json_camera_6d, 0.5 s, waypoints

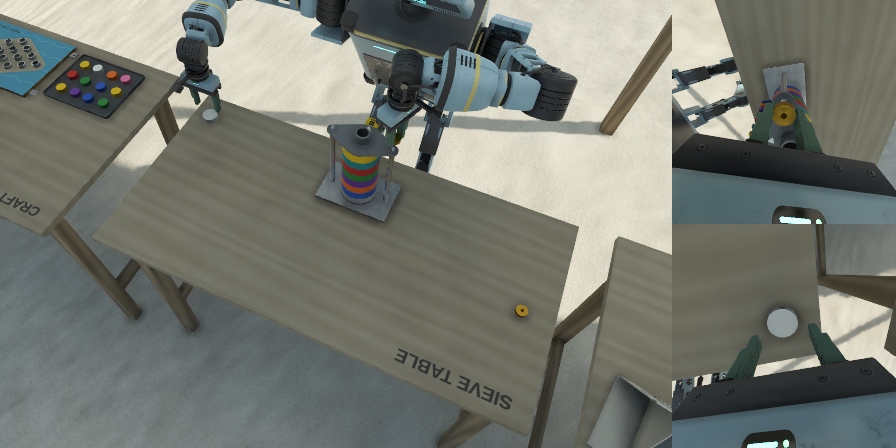R -412 -384 1622, -1 52 85, -91 -36 21, 66. L 146 -214 1246, -1 51 86, -72 59 -36, 29. Base. Camera 1241, 1 -52 -85
{"right": {"position": [-0.412, -0.384, 1.622], "rotation": [-0.422, 0.773, -0.474, -0.907, -0.365, 0.213], "gripper": 0.066}, "left": {"position": [0.146, -0.214, 1.246], "rotation": [0.692, 0.623, -0.364, -0.721, 0.590, -0.363], "gripper": 0.029}, "base": [0.000, 0.000, 0.000]}

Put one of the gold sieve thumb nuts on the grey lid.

{"right": {"position": [-0.411, -0.384, 1.621], "rotation": [-0.414, 0.776, -0.476, -0.910, -0.357, 0.209], "gripper": 0.066}, "left": {"position": [0.147, -0.211, 1.253], "rotation": [0.692, 0.617, -0.374, -0.722, 0.587, -0.367], "gripper": 0.000}, "base": [0.000, 0.000, 0.000]}
